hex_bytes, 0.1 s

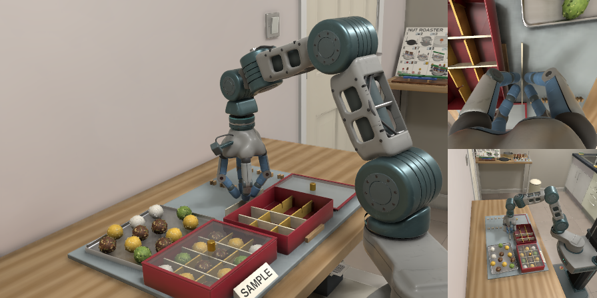R 28 462 1108, 0 100 0, -11 0 99, 19, tips 0 -19 158, 19 0 157, 0 19 158, -19 0 158. Base. Camera 520, -1 30 95, 100 5 0

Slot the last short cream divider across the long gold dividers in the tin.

800801842800800800E1C800800800800800800800800800800800800800800800
